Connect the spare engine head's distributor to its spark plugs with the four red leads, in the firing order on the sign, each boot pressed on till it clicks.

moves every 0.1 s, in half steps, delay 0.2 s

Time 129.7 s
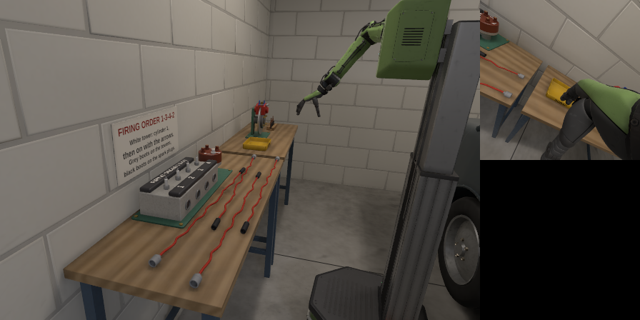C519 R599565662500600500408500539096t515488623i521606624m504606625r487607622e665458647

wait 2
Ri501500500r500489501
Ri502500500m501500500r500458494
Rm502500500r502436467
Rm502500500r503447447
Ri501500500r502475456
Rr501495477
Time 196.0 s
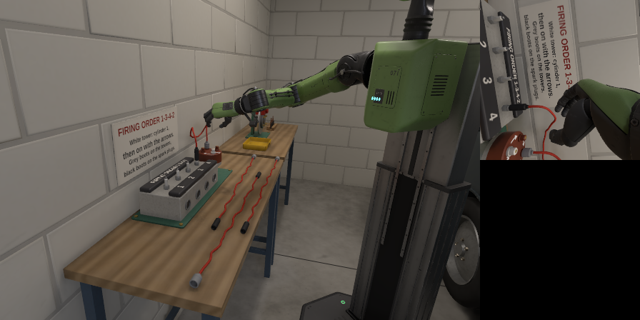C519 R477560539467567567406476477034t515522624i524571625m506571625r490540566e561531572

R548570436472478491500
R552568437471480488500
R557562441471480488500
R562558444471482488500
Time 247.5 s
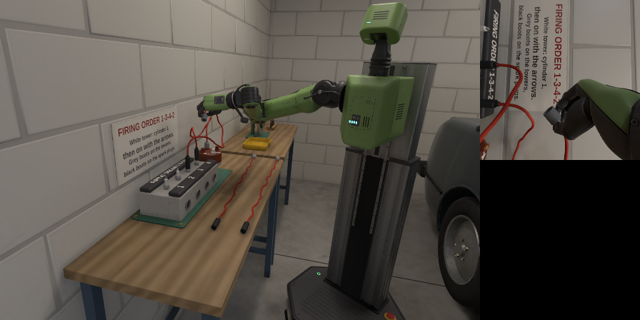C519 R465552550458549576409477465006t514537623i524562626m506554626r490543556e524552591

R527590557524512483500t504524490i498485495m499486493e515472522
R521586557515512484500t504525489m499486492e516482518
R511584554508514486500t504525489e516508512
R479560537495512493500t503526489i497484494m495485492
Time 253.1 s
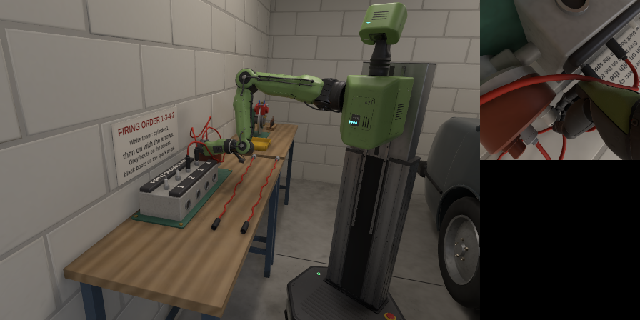C519 R459588571444489582418523447005t514537624i524562626m507553626r490543556e508517573

hold
hold
R504508498498500496500
R506514499498498493500
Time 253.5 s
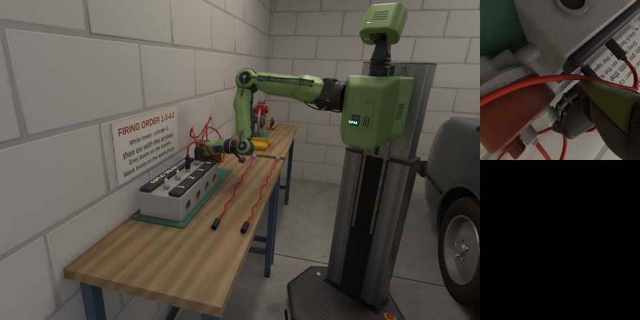C519 R459588571444490582418524447005t514537624i524562626m507553626r490543556e509517573

R506520499496498492500
R506522499495498491500
R506526499493498489500
R506524502496498489500
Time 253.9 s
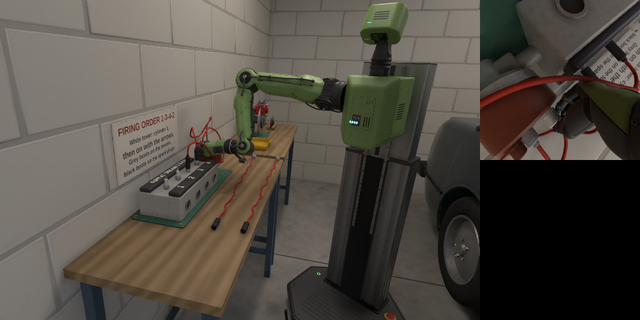C519 R459589571443492582419525446005t514537624i524562626m507553626r490543556e509517573

R506524502
hold
hold
hold
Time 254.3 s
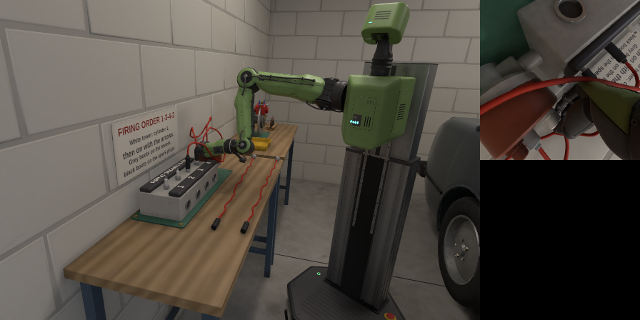C519 R459590571442495582420526446005t514537624i524561626m506552626r490543556e509517574

hold
R506508502500500500500
R504496501503502505500
R503494502
R504496501
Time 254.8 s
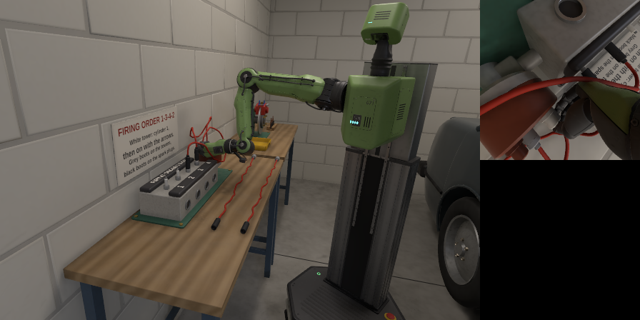C519 R459590571443494582420526446005t514537624i524562626m506552626r490543556e509517574

hold
hold
hold
hold
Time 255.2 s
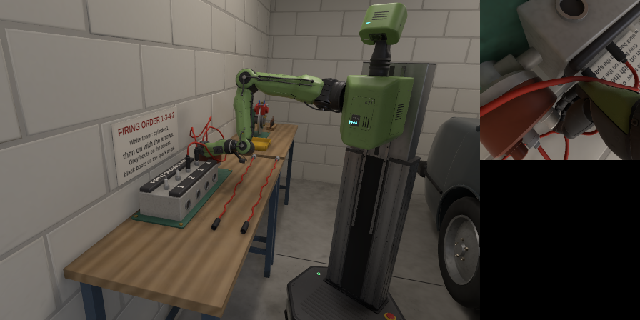C519 R459589571443492582419525446005t514537624i525562626m507553626r490543556e509518573

hold
Rt503518493i497488496m499492495r500499502
Rt501500498i498500498m499507498r500499505
Rt501487500i500507499m499517499r500498509
Rt500484501i499508499m499518500r500498508
Rt500484501i499507499m500513501r500499505
R501498498499500502500t500493501i499504500r500500503
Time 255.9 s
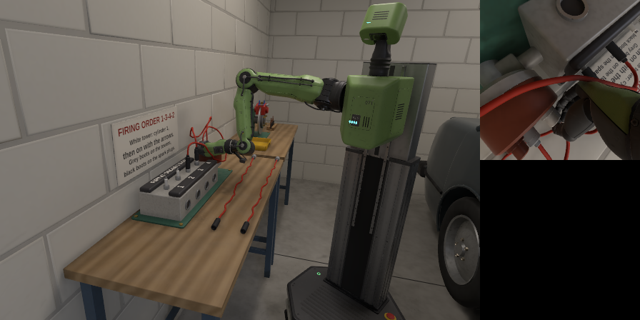C519 R460589571443492582419525447018t515532623i524567626m506563625r490541562e509518573

R500500500t500499500i500501500r500500501
R501498498i500499500
R509488489
R520474478501500498500i500499500m500499500
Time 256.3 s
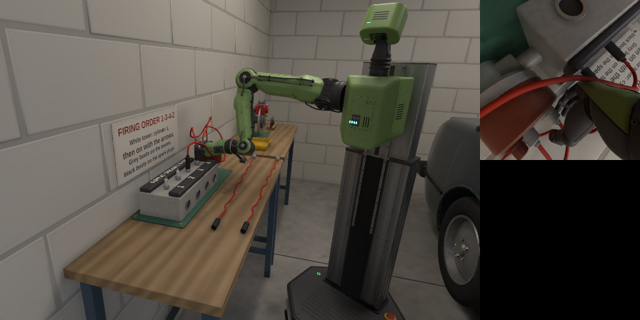C519 R460589571443492582419525446035t515522624i523572625m506572625r490540566e509517573

R536454467
R544434463500502500500
R544420463497506500500
R541414471494508501500
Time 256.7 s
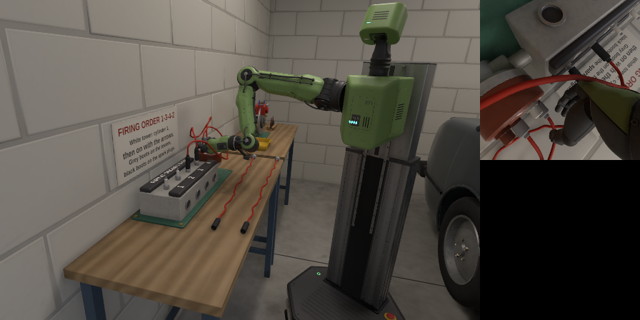C519 R465582566443493582419526447034t515522624i523571625m506571625r490540566e510516576

R533416478489508504500
R524424483483510505500
R512432484477510507500
R506440487473510509500
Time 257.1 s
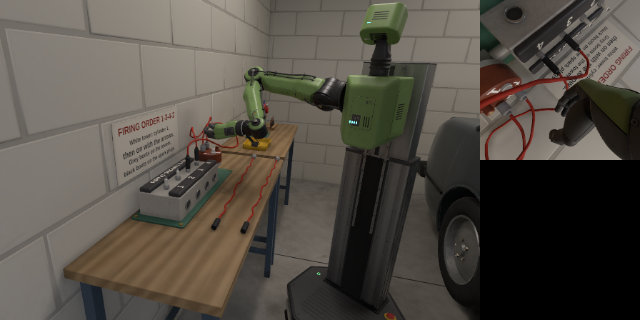C519 R473564560449499586416520450034t515522624i523571625m506571625r490540566e520519592

R499450482469506506500
R494456472468502505500
R491462457469492504500
R491464444473484502500
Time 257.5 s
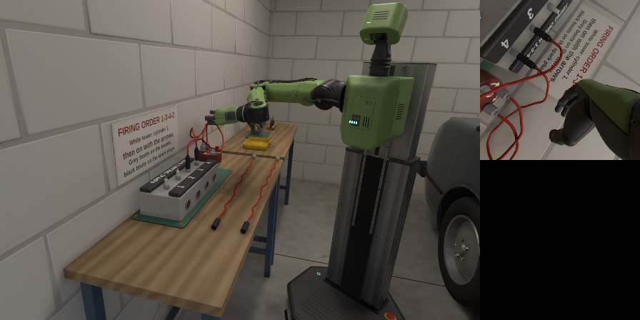C519 R474553556452517586413506451034t515522624i523571625m506571625r490540566e525535598

R490470439480478500500
R493476441490476500500
R496482451496478502500
R498486463499482502500
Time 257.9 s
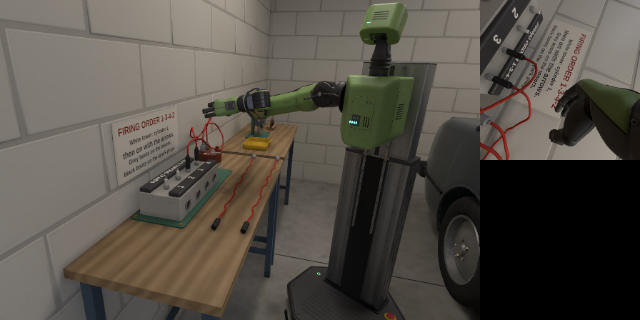C519 R472548543441529575421498439034t515522624i523571625m506571625r490540566e525552591

R500492480500490503500
R501496493
hold
R500500500500500500500
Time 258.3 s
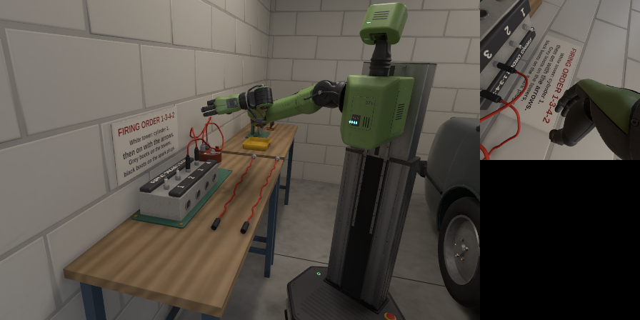C519 R471546538435529570426497432034t515522624i523571625m506571625r490540566e524556588

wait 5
B500500503
B500500511
B500500523
R500500497 B500500537
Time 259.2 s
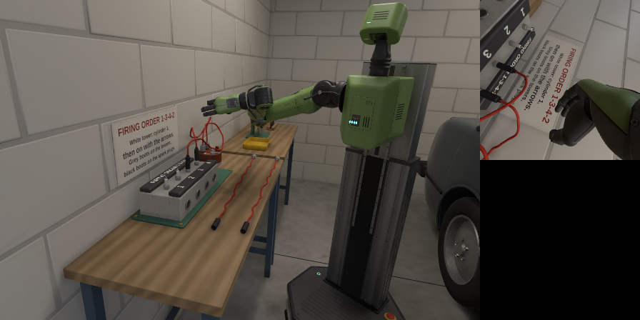C519 R471546538434529570427497432034t515522624i523571625m506571625r490540566e524556588

B500500548
R500500497 B500500558
R500500497 B500500567
B500500574
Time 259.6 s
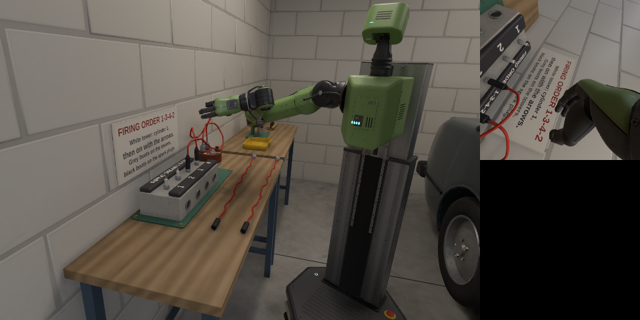C519 R470546520427529562435497424034t515522624i523571625m506571625r490540566e516556574

R501500496500500500500 B500500578
B500500580
B500500582
B500500581
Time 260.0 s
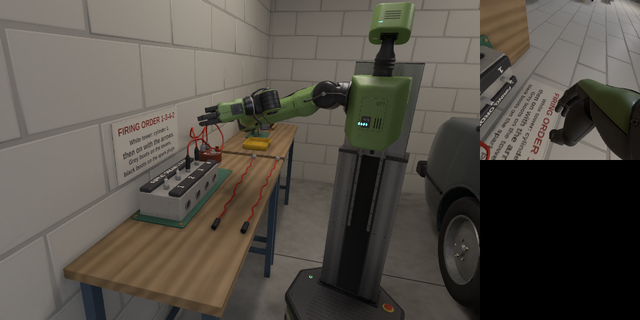C519 R473546486415529545453497412034t515522624i523571625m506571625r490540566e507557547

B500500577
B500500571
B500500563
B500500555
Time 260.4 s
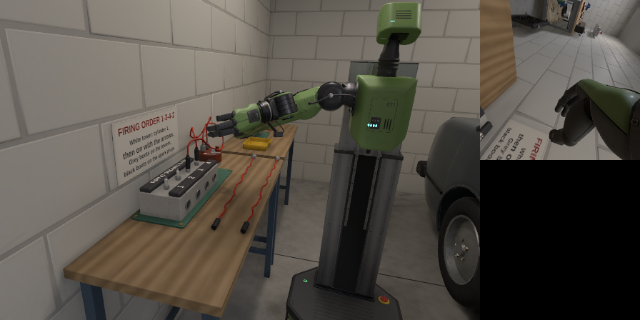C519 R483546456408529527471497404034t515522624i523571625m506571625r490540566e504557526

R500500503 B500500545
B500500533
B500500520
B501500508
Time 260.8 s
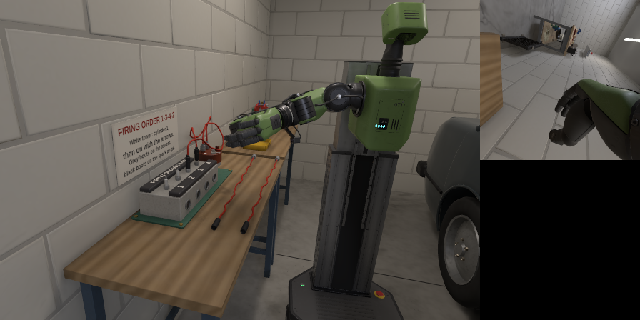C519 R496546433405529511487497401034t515522624i523571625m506571625r490540566e504556506

R499500502 B506500501
B516500499
B528500499
B539500499
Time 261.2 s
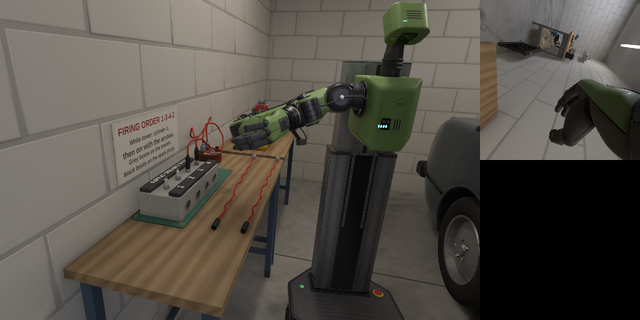C519 R499546428405529508491497400034t515522624i523571625m506571625r490540566e504556501

B549500500
B556500500
B562500500
B567500500
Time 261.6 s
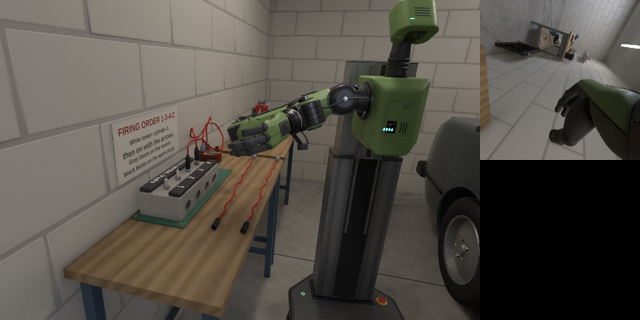C519 R497546413405529508491497400034t515522624i523571625m506571625r490540566e503556486

B570500501
B571500501
B570500501
B567500500
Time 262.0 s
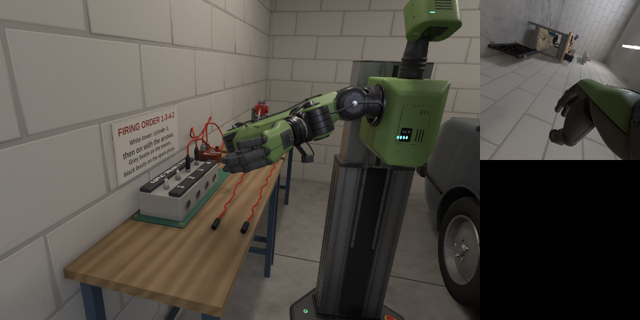C519 R494546386405529508491497400034t515522624i523571625m506571625r490540566e500556459

B562500500
B554500500
B546500500
B537500500
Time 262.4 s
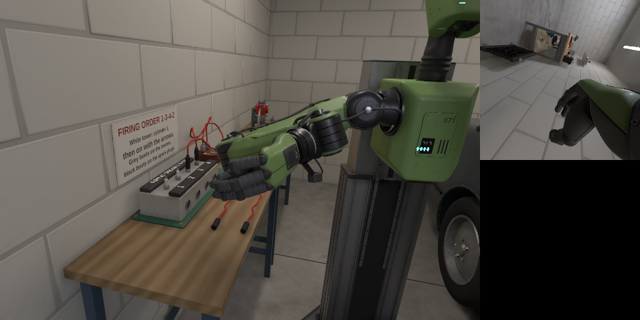C519 R491546358405529508491497400034t515522624i523571625m506571625r490540566e497556431

B526500500
B514500500
B505500499
B500500494
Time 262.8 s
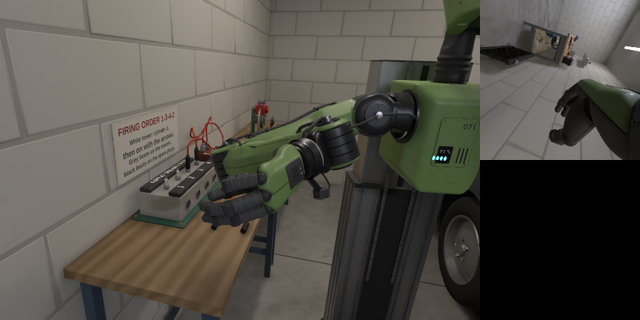C519 R490546342405529508491497400034t515522624i523571625m506571625r490540566e496556415

B499500486
B500500477
R500500500 B500500468
B500500461
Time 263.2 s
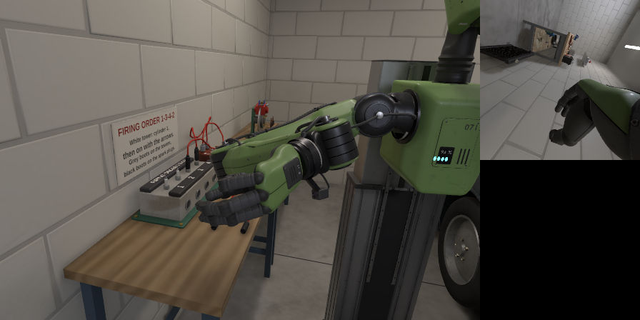C519 R488546343405529510489497401034t515522624i523571625m506571625r490540566e495556416

R500500503500500500500 B500500454
B500500447
B500500440
B500500435
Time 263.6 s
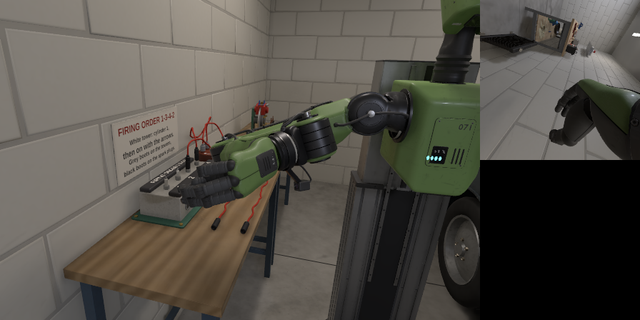C519 R478546360407529521477497403034t515522624i523571625m506571625r490540566e494556435

R499498502 B500500430
B500500425
R500498503500500500500 B500500421
R502500501 B500500417
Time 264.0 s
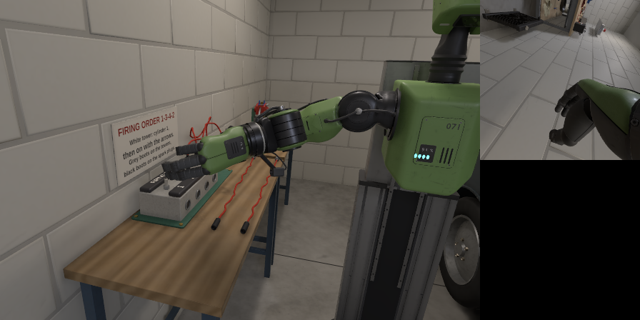C519 R467546389413529539458497409034t515522624i523571625m506571625r490540566e497555459

R502500501500500500500 B500500415
B500500413
B500500412
B500500411
